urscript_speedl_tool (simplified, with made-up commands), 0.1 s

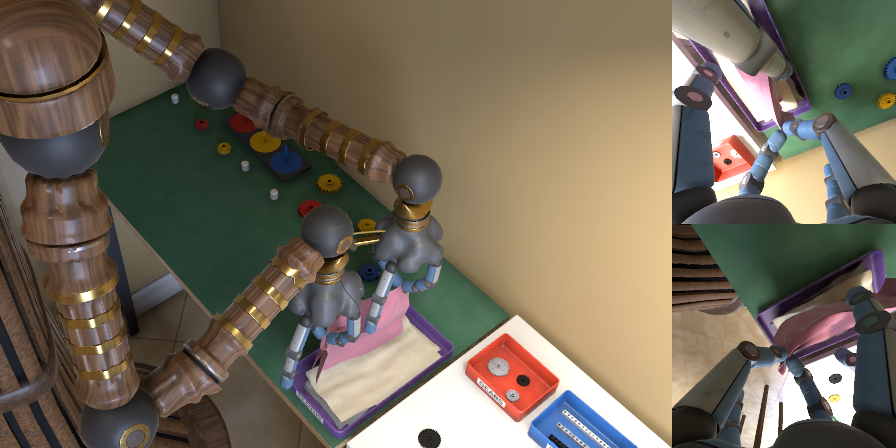R 16 1349 918, 0 100 0, 84 0 -54, 1, tips 0 -6 175, 116 0 177, 3 15 174, -115 0 177. L 163 1349 1035, 0 100 0, -84 0 54, 0, tips 0 11 175, 116 0 177, 0 -8 173, -116 0 177. Base. Camera 2297, 2 75 66, 100 -3 0

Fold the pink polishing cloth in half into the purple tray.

right: speedl(in_tool([0.000, 0.000, 0.000, 0.00, 0.00, 0.00]), a=5)
right: rq_move(255)
right: set_thumb([0.000, 0.000, 0.000])
right: set_index([0.000, 0.000, 0.000])
right: set_middle([0.000, 0.000, 0.000])
right: set_ring([0.000, 0.000, 0.000])
left: speedl(in_tool([0.000, 0.000, 0.000, 0.00, 0.00, 0.00]), a=5)
left: rq_move(255)
left: set_thumb([0.000, 0.000, 0.000])
left: set_index([0.000, 0.000, 0.000])
left: set_middle([0.000, 0.000, 0.000])
left: set_ring([0.000, 0.000, 0.000])
set_base([0.000, 0.000, 0.00])
